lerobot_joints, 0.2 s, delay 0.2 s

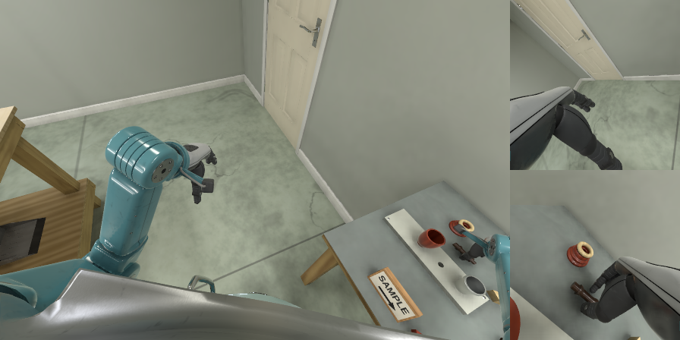R joints 7 31 18 66 2 -53 40, 381 -624 16, -4 -2 -100, 52 -85 0, 13, tips 16 27 124, 16 65 125, 6 44 68. L joints 15 15 -19 143 5 -115 26, 368 180 268, 0 0 -100, -100 0 0, 96, tips 15 12 123, 21 -106 124, 4 -106 125. Torso joints 427. Base. Camera 107 12 676, 60 10 -80, 16 -99 0
{"right_j1.pos": 7.1, "right_j2.pos": 30.7, "right_j3.pos": 18.2, "right_j4.pos": 66.2, "right_j5.pos": 2.4, "right_j6.pos": -52.9, "right_j7.pos": 40.5, "right_grip.pos": 13, "right_thumb_x.pos": 15.9, "right_thumb_y.pos": 26.6, "right_thumb_z.pos": 124.3, "right_index_x.pos": 15.9, "right_index_y.pos": 64.6, "right_index_z.pos": 125.5, "right_middle_x.pos": 6.2, "right_middle_y.pos": 44.5, "right_middle_z.pos": 67.7, "left_j1.pos": 15.3, "left_j2.pos": 14.7, "left_j3.pos": -19.3, "left_j4.pos": 143.2, "left_j5.pos": 5.1, "left_j6.pos": -115.0, "left_j7.pos": 25.8, "left_grip.pos": 100, "left_thumb_x.pos": 15.1, "left_thumb_y.pos": 12.0, "left_thumb_z.pos": 123.1, "left_index_x.pos": 21.2, "left_index_y.pos": -105.7, "left_index_z.pos": 124.2, "left_middle_x.pos": 4.1, "left_middle_y.pos": -106.2, "left_middle_z.pos": 125.3, "t1.pos": 426.8, "forward.pos": 0.0, "left.pos": 0.0, "turn_left.pos": 0.0}

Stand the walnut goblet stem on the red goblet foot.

{"right_j1.pos": 0.7, "right_j2.pos": 31.6, "right_j3.pos": 24.4, "right_j4.pos": 66.3, "right_j5.pos": 22.0, "right_j6.pos": -41.4, "right_j7.pos": 34.2, "right_grip.pos": 17, "right_thumb_x.pos": 14.9, "right_thumb_y.pos": 25.6, "right_thumb_z.pos": 124.3, "right_index_x.pos": 15.0, "right_index_y.pos": 68.6, "right_index_z.pos": 125.3, "right_middle_x.pos": 6.2, "right_middle_y.pos": 44.5, "right_middle_z.pos": 70.9, "left_j1.pos": 15.3, "left_j2.pos": 14.7, "left_j3.pos": -19.3, "left_j4.pos": 143.2, "left_j5.pos": 5.1, "left_j6.pos": -115.0, "left_j7.pos": 25.8, "left_grip.pos": 100, "left_thumb_x.pos": 15.1, "left_thumb_y.pos": 12.0, "left_thumb_z.pos": 123.1, "left_index_x.pos": 21.2, "left_index_y.pos": -105.7, "left_index_z.pos": 124.2, "left_middle_x.pos": 4.1, "left_middle_y.pos": -106.2, "left_middle_z.pos": 125.3, "t1.pos": 426.8, "forward.pos": -0.1, "left.pos": -0.2, "turn_left.pos": 0.0}
